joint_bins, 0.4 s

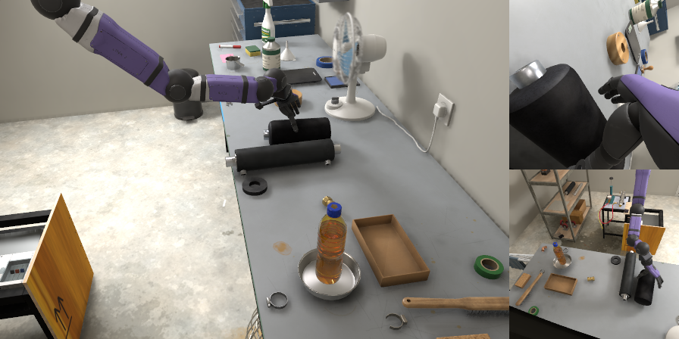R joints -1 38 52 -48 -53 -45, 641 148 91, 41 -17 -90, 10 98 -14, 93, tips 15 -17 118, 21 112 113, 4 115 115, -12 115 114, -29 111 92. Torso joints 361. Base. Camera 344 -1124 812, 9 81 -58, 99 -14 -4

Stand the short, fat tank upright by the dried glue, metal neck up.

127 142 81 155 152 94 255 128 134 130 128 124 130 128 126 130 128 128 128 128 128 128 128 128 128 128
